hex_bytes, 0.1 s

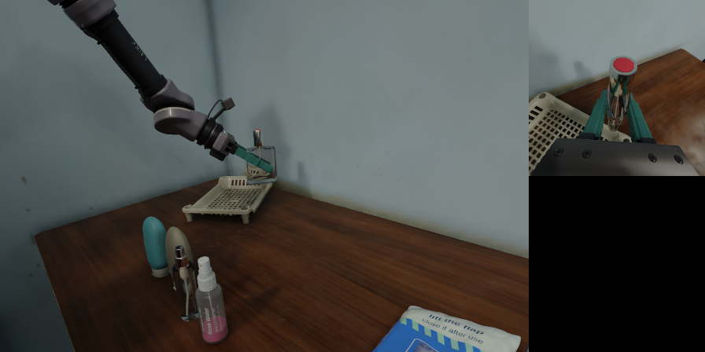R -12 191 721, 80 59 12, 15 0 -99, 30. Camera 1069, -2 29 96, 100 8 0

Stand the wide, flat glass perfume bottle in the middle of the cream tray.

7716F37B38957FE7A1A99
